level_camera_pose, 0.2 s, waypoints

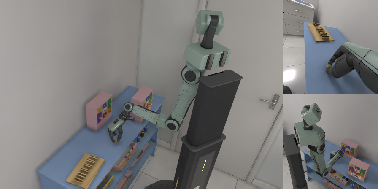R -85 1344 1332, 9 97 -23, -92 -1 -39, 4, tips 20 39 149, 21 71 150, 9 54 76, -14 51 68. Base. Camera 1375, 4 57 82, 100 -8 0
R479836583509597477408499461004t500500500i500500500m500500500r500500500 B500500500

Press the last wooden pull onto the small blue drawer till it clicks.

R478831585506599484410499457000t502510497i502489496m500500499r500502500
